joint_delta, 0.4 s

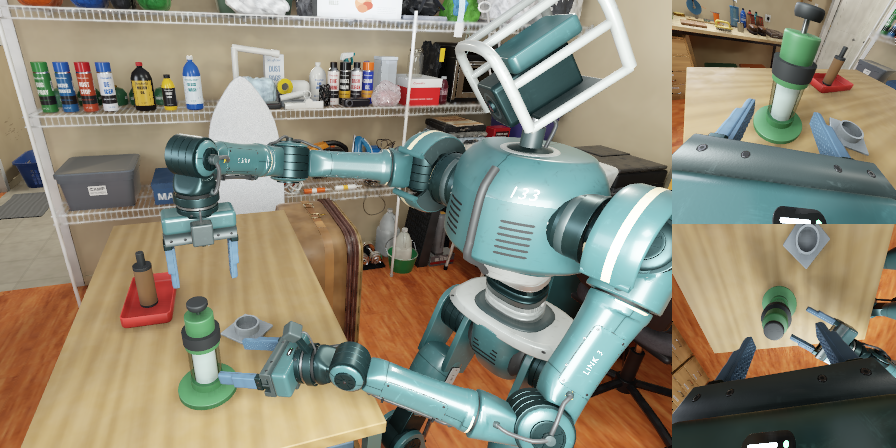R joints 94 30 -75 65 -95 106 137, 576 -216 246, 1 -1 -100, -98 20 -1, 84. L joints 31 1 -49 82 -153 24 -2, 553 -155 90, 62 -75 -21, -77 -64 0, 78. Torso joints 432. Base. Camera 745 405 628, -53 -74 -42, -82 57 2

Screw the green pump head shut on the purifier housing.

R564564417614593477564500 L482537504577488534526500 B500500500
